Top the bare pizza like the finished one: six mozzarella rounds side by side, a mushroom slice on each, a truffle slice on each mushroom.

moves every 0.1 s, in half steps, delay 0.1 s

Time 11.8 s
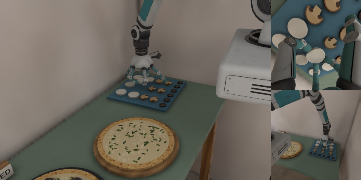C528 R500634519500600500456500410049t500467633i606466635m519526633r481526633l394465635e538492468

R500488494500498500500
R498478486
R493474469
R489476451
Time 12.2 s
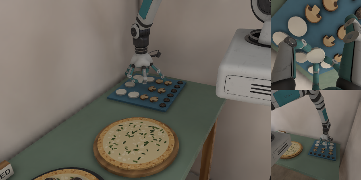C528 R500632517500600500457500410049t500467633i606466635m519526633r481526633l394466635e538490467

R483480432
R479484417
R476486405
R475490401
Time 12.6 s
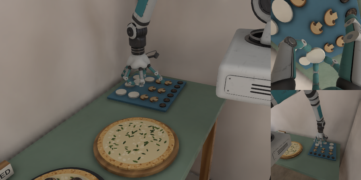C528 R495628502500600500457500410049t500467633i606466635m519526633r481526633l394466635e535482460

R476492399500498500500
R475494397
R473496397
R474498399
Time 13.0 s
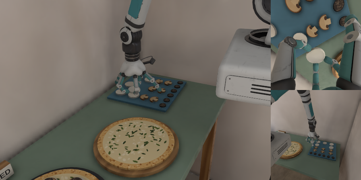C528 R490627479500600501458501409049t500467633i606466635m519526633r481526633l394466635e529476449

R476498399
R476500399498498501500
R474502399
R474504399
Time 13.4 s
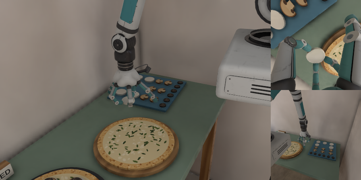C528 R484627457500600501459501409049t500467633i606466635m519526633r481526633l394466635e523472437

R476506399
R475506401
R475510401
R477516403498498501500
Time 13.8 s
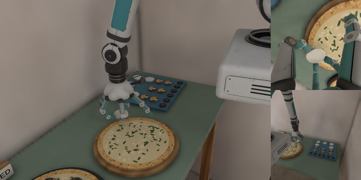C528 R477629435500600501459501409049t500467633i606466635m519526633r481526633l394466635e517472424

R481522416
R484528436
R490528457
R497526474
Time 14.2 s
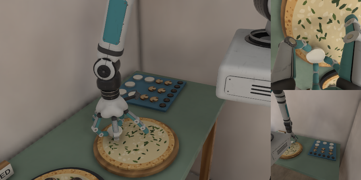C528 R473634418500600500459500409049t500467633i606466635m519526633r481526633l394466635e512476413

R499520488
R501514496
R502508499
R502506501
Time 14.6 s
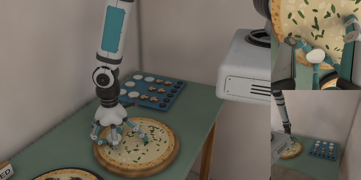C528 R472639415500600500459500409049t500467633i606466635m519526633r481526633l394466635e509481411

hold
hold
R502496501
R502492501t500501503i501500500m500500502r500500502l498500499
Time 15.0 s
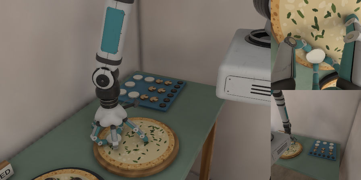C528 R472639415500600500459500409049t500467633i606465634m519526633r481526633l394466635e509481411

R502486501t500497507i504499497m503504506r498504506l495499497
R502478501t500494507i506498495m504506508r496506508l494498495
R504468505m504505506l495498496
R505460511
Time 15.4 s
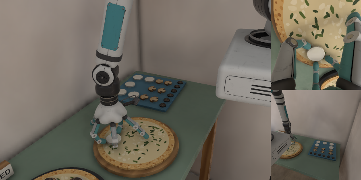C528 R472636415500600500459500409059t500463640i610464631m522531640r478531640l389464631e510479410

R509454533
R513454554i501500499
R518460578500502500500
R522470594t500499500
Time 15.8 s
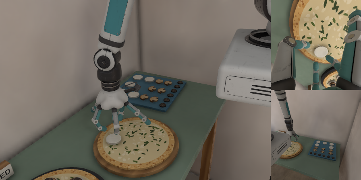C528 R474626424500600500459500409063t500461641i612464630m524532642r477532642l387463629e515472414

R524480601
R524486601
R522490602
R522494602502502499500
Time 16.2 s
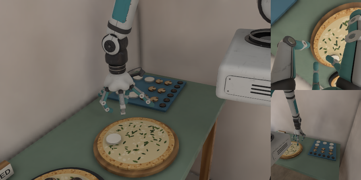C528 R479623446500600499459499409064t500460641i613464629m524532642r477532642l387463629e521469426

R524498601
R524500601
R523500604
R523502604
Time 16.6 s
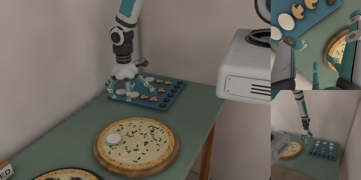C528 R483622468500600500458500409064t500460641i613464629m524532642r477532642l387463629e526471439

R524508601500502500500
R521514598
R519520584
R516524566502502499500
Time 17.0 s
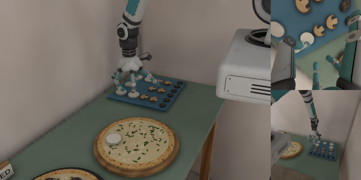C528 R488626492500600499457499410064t500460641i613464629m524532642r477532642l387463629e530479453

R510526543
R506526523
R505518509
R502510501
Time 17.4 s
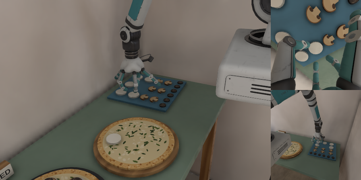C528 R490631499500600500456500410064t500460641i613464629m524532642r477532642l387463629e530484457

hold
hold
hold
R502516499
R502532499
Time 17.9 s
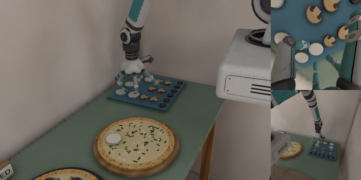C528 R490632499500600500456500410064t500460641i613464629m524532642r477532642l387463629e530485457

R502532499
R502520499
R502516499
R502512499
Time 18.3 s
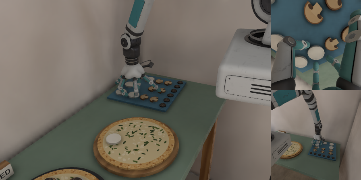C528 R490638499500600500456500410064t500460641i613464629m524532642r477532642l387463629e529490459

R502506499
hold
hold
R502510499t500504496m498497496r502497496
R502518499t500506494m496494492r504494492
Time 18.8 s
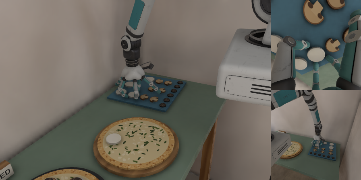C528 R489640499500600500456500410064t500460641i613464629m524532642r477532642l387463629e528491460

R504518499m497496494r503496494
R503512497t500503497m497496495r503496495
Rm497497498r503497498
Rt500501499
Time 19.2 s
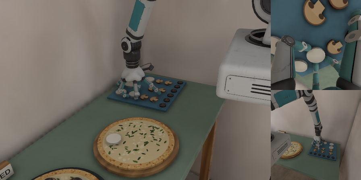C528 R490642500500600501456501410051t500466634i613464629m520527634r480527634l387463629e528493460

Rt500502499
R503502495t500504499m498498499
R503500497t500501501i499500501m499500499r500500499l501500501
R501498498t500503500i497501503m498499499r501499499l503501502
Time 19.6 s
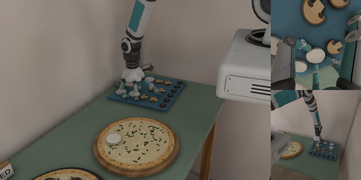C528 R489642499500600500456500410048t500466633i613464629m519525633r481525633l387463629e528493460

R501496498t500502499i496501504l503501503
R502494499i495501504l503501503
R502492499i497501503l504501504
R502488499l502501501
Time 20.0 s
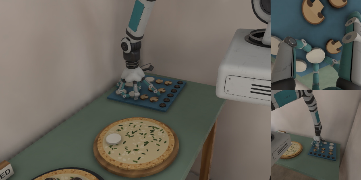C528 R489642499500600500456500410049t500467634i609465633m519526633r481526633l390464631e528493460

R502480499i499501501
R502474499i501500499l500501500
R502472499l502501502
R502474499i499500500
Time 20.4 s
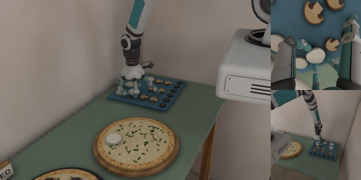C528 R490638499500600500456500410049t500467633i607465634m519526633r481526633l392465633e529490459

R502482499
Ri498501502
Ri499500501
hold
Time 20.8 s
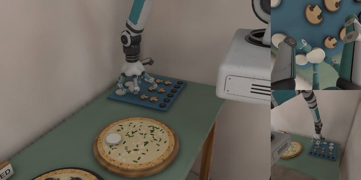C528 R490635499500600500456500410049t500467633i607466635m519526633r481526633l395466636e530487458

R501496498
R500488494
R500478485
R499474467500498500500
R498476447
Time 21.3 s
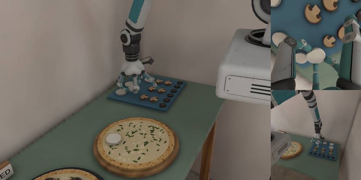C528 R489632497500600500456500410049t500467633i605466635m519526633r481526633l395466636e530483456

R494480427500498500500m499498499
R494482412500498500500
R495486400500498500500
R493492392
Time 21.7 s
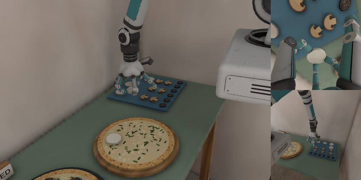C528 R488628483500600500458500409049t500467633i605466635m519526633r481526633l395466636e528478449

R492494390498498501500
R492496390498496501500
R494498390
R494498390500498500500
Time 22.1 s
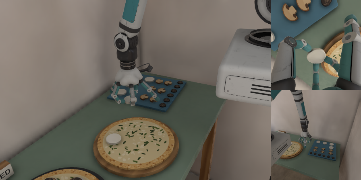C528 R486627459500600500459500409049t500467633i605466635m519526633r481526633l395466636e524472437

R495500391
R493502392498498501500
R493504392498498501500
R493506392498498501500
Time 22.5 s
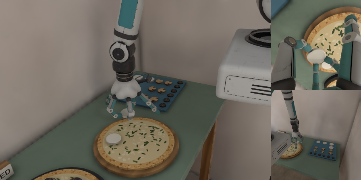C528 R484627435500600501461501408049t500467633i605466635m519526633r481526633l395466636e519469423

R495510391498498501500
R496516395498496501500
R496522410
R495526429
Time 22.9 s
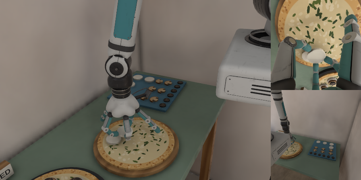C528 R483630411500600501462501407049t500467633i605466635m519526633r481526633l395466636e515471407

R497528453498498501500
R501528473
R503522487
R500514494
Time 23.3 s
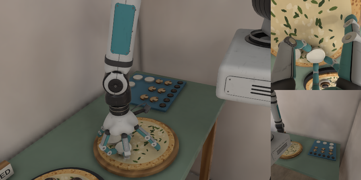C528 R482636399500600500464500407049t500467633i605466635m519526633r481526633l395466636e511476400

R502508499
R502506501
hold
hold
